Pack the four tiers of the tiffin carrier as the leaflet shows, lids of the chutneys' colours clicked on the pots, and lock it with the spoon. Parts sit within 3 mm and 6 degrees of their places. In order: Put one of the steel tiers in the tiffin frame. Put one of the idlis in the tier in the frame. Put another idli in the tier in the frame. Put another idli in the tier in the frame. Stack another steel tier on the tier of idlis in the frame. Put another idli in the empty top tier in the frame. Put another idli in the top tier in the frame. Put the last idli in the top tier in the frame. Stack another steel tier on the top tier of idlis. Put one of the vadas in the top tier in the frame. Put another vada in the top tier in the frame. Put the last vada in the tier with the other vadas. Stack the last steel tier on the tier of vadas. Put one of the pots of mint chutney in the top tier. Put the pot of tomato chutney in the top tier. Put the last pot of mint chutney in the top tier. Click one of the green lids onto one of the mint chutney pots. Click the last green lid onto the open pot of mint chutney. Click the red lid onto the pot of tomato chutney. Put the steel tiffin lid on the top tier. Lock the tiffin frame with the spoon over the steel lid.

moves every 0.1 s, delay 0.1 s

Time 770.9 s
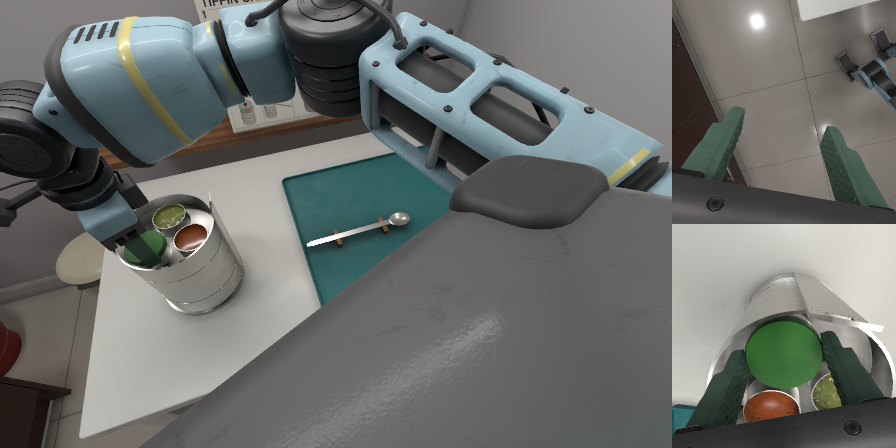C554 R426598312498600499433499574058e502531325 L392564232500600499599500484063e378534161 E461554

hold
R500499500
hold
hold
R500502500
R500505500
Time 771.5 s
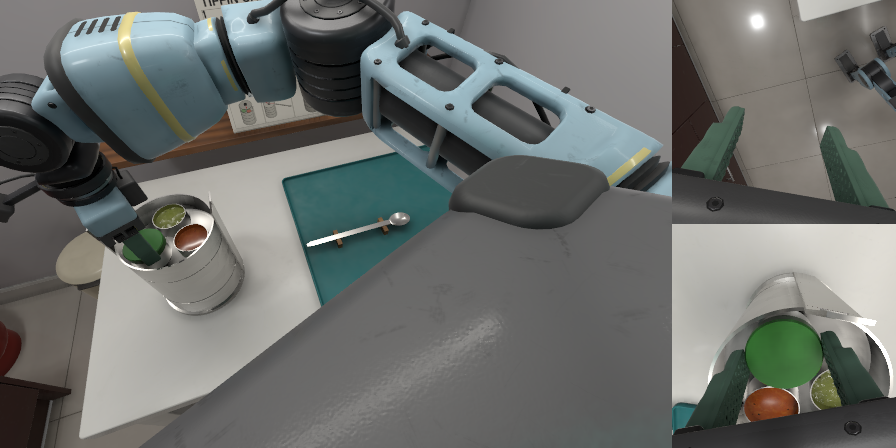C554 R426597312498600498433500574058e502531326 L392564232500600499599500484063e378534160 E461554

R500506500
R500505500
R500503500
hold
hold
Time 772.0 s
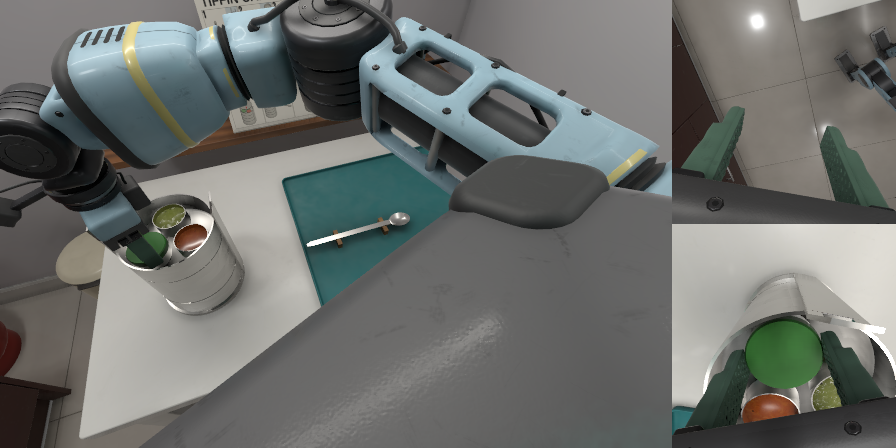C554 R426599312498600498433500574058e502532326 L392564232500600499599500484063e378534161 E461554

R500505500
R500509500
R500512500
R500514500500500500500
R501515500
R501513500
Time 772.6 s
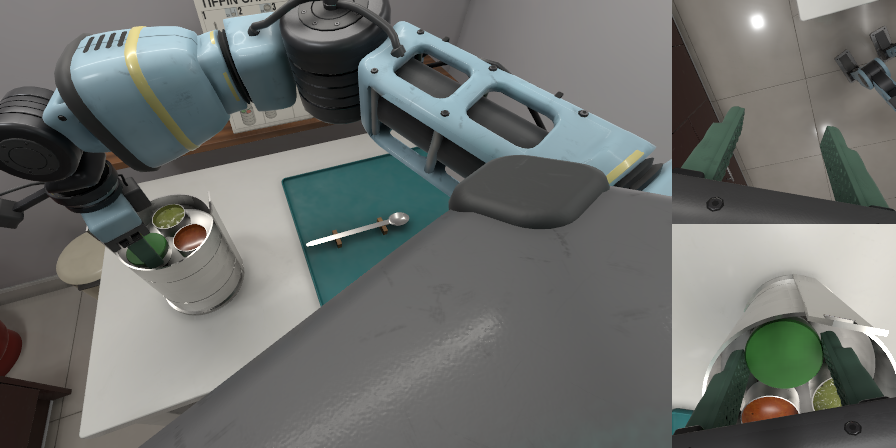C554 R425600313497600499433499574058e501533326 L392564232500600499599500484063e377534161 E461554

R501509500
R500503500
R500498500e500494499
R500493500
R500492500
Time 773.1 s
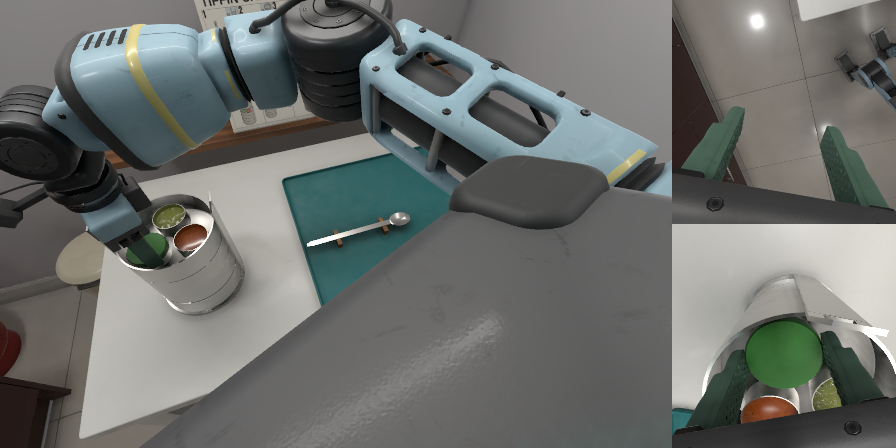C554 R426599312498600498433500574058e502532326 L392564232500600499599500484063e378534160 E461554

hold
hold
hold
hold
R501504500
R501508501
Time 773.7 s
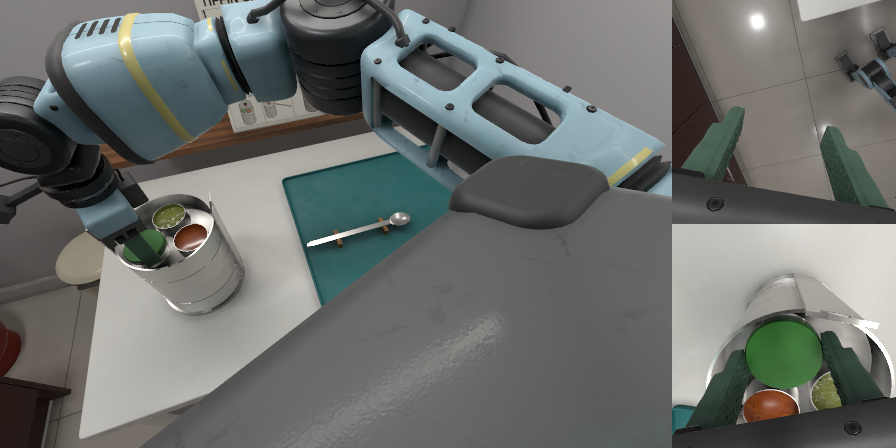C554 R426598312498600499433499574058e502530326 L392564232500600499599500484063e378534160 E461554

hold
R500502501500500500510
R500501500500500500509
hold
hold
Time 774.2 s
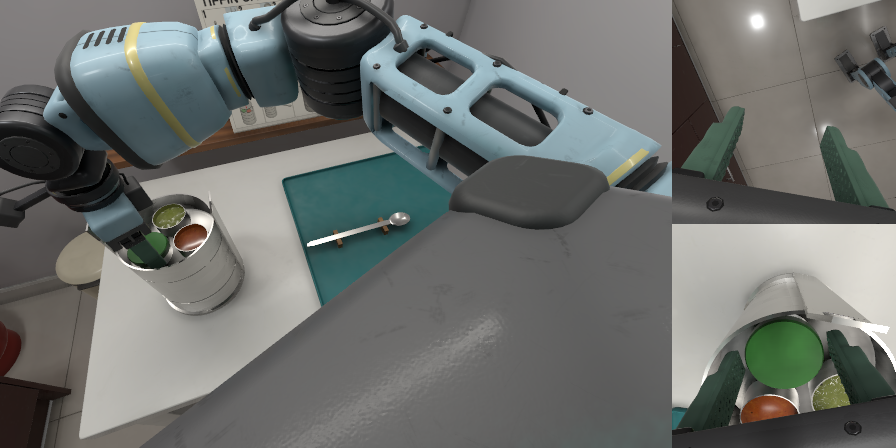C554 R426600312498600498433500574067e502532326 L392564232500600499599500484063e378534161 E461554

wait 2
R500485500
R500469500
R504456501
R511453503500500500505e512473504
R526461508500501500500e525474513
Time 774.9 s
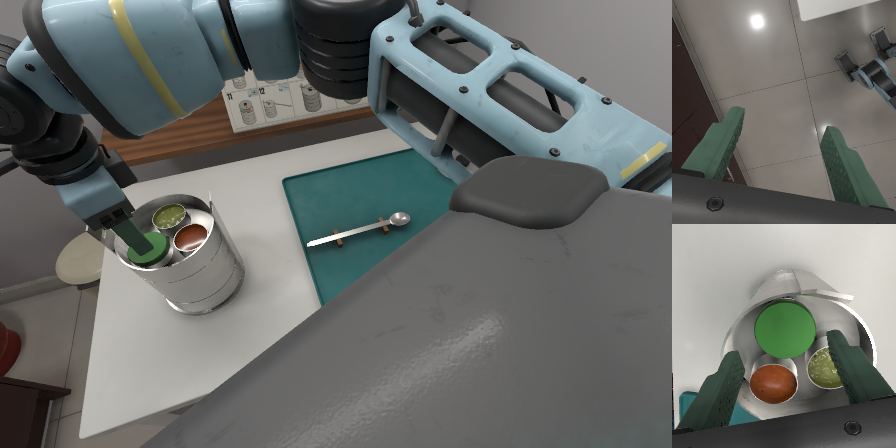C554 R427588313498600499433499574067e504526326 L392564232500600499599500484063e378534161 E461554

R541477513500503500500e538482522
R551492516500503499500e547490526
R554501517500503499500e550496525
R554508517499503499500e551502523
R553511517499503499500e552504520
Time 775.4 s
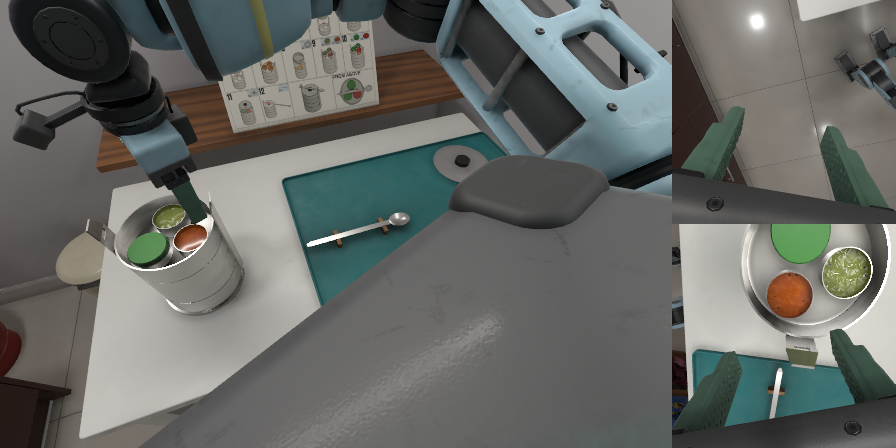C554 R448578319497600499436499577072e524518337 L392564232500600499599500484063e377534160 E461554

R553513517500504499500e552505516
R553513516500504499500e553506512
R553513516500503499500e553508509
R553513516500503499500e554510505
R553513516500503500500e555511501
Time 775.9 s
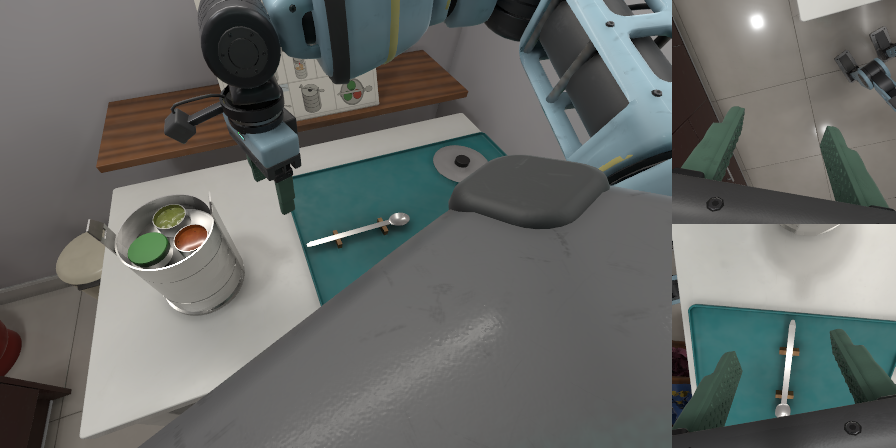C554 R479585329498600499441499581072e553521344 L392565232500600499599500484063e378534160 E461554

R553513516500503500500e555512497
R552513516500503499500e554513493
R552512516500503499500e554514489
R552512517500503499500e553514485
R553513517500504499500e552516480
